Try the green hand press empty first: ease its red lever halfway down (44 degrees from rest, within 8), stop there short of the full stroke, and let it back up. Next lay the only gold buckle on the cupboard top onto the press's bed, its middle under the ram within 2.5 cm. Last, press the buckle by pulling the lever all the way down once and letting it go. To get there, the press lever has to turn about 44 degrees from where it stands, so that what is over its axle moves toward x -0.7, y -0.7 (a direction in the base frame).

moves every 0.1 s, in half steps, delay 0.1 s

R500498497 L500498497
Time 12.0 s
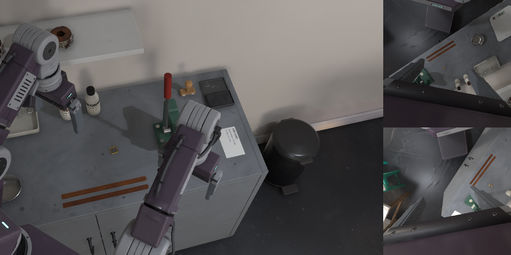C559 R517739356500600500412500548110e495705307 L439739396500600500412500548110e413704348

R500504497e500506500 L500504497e500506500
R498520499e500520500 L498518499e500520500
R498536499e498534499 L498536499e498534499
R498546499e498540496 L498546499e498540496
R500548497e497540493 L501548498e497540493
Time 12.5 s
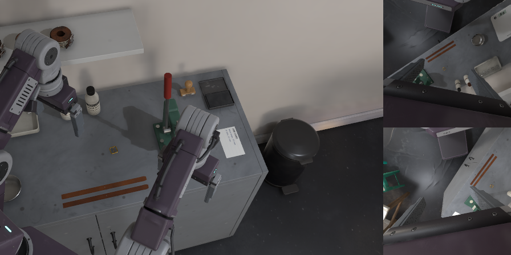C559 R517745356500600500412500548110e495709307 L439745396500600500412500548110e413708348

R500542497e500540497 L500544497e500540497
R500530497e503544507 L500530497e504544505
Re504530508 L500514497e504530508
hold
L498498499
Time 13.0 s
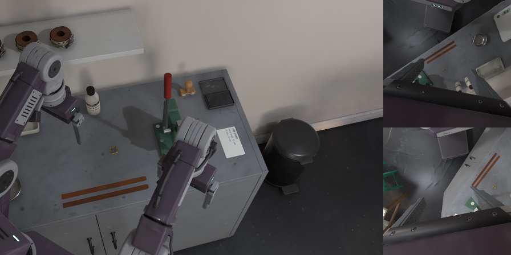C559 R517753356500600500412500548110e495719307 L439753396500600500412500548110e413718349

hold
hold
L515510496495498494500
L534522497489496487495
L555536495482492480500
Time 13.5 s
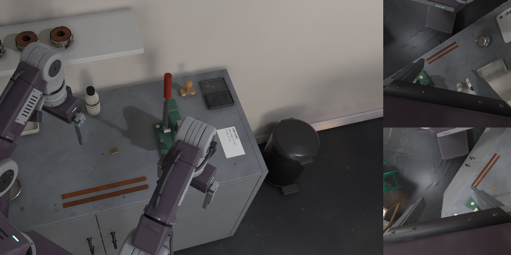C559 R517753356500600500412500548110e495719308 L441754396503600497412504547110e413718349

R500500500 L572544492474488474497
L587544491467484467500
L595540491462478463496
L593532490461474462500
L588524494461470465496
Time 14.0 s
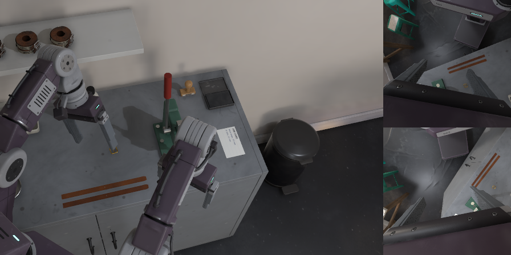C559 R518753356500600500412500548110e495719308 L462765393530591472412538528097e416721356

L582514499460468467500
L576506507459466468497
L570500515460464469500
L564496521461464472497
L555494529460462474500
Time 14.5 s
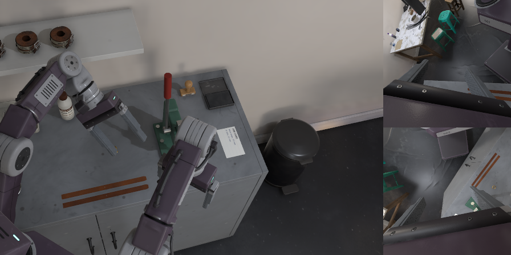C559 R518753356500600500412500548110e495719308 L485768396565562456426564479087e417726366

L551492536459462475497
L545492544457462477500
L537494551459460478497
L529496560460460481500
L522498565460460481497
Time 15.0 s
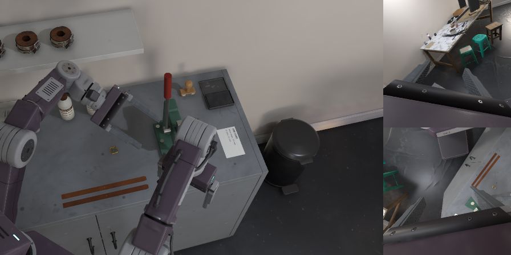C559 R518753356500600500412500548110e495719307 L496767406587534464450560437081e417730371

L516502570457460481500
L509506573457460481500
L499512578457460484500
L492516580457460484495
L486522581457460484500
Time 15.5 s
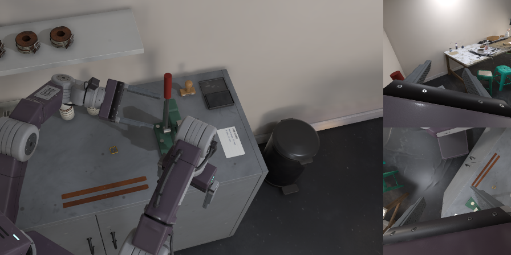C559 R518753356500600500412500548110e495719307 L499769426599510488485532406073e416735378

L481528582458460487497
L481534582459460488500
L489536581462464488500
L517532573470472491500
R500500497 L546524562479480495500
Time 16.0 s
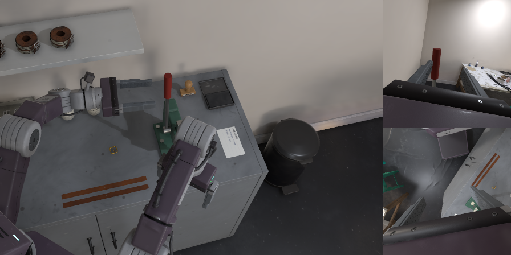C559 R517753356500600500412500548110e495719307 L497778450598500521521493402070e417742384

L569512544490488497500
L576502525
L561496511500496500500
L541494505
L519496501
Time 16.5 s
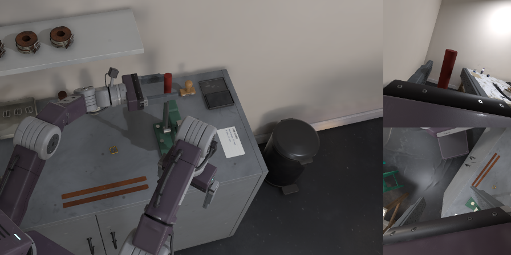C559 R518753356500600500412500548110e495719307 L512780457597501526525488404070e425749387

hold
hold
L500496497
L500496497501500498469
L498498499
L496498502
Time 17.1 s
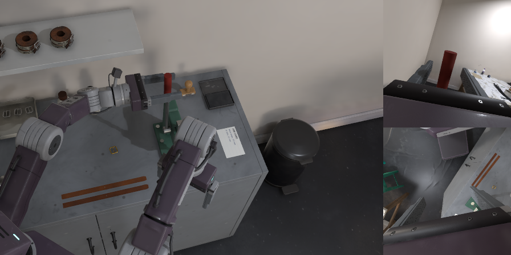C559 R517753356500600500412500548110e495719307 L514780457597500526526488404070e427750387

L496498502
hold
hold
L500498497500500500482
hold
